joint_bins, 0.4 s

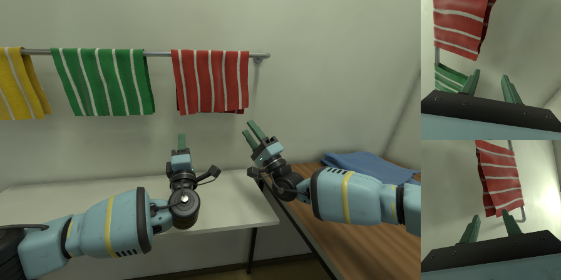R joints 129 29 -114 73 -74 -57 66, 766 -128 244, 66 45 59, -63 -8 77, 48. L joints 112 20 -86 91 -34 -79 9, 724 86 207, 92 13 36, 36 -3 -93, 48. Torso joints 277. Base. Head 0 22. Camera 246 0 415, 93 0 -37, 0 -100 0

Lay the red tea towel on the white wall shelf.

122 119 130 114 124 118 130 112 127 124 117 105 90 142 153 110 128 128 128 128 128 128
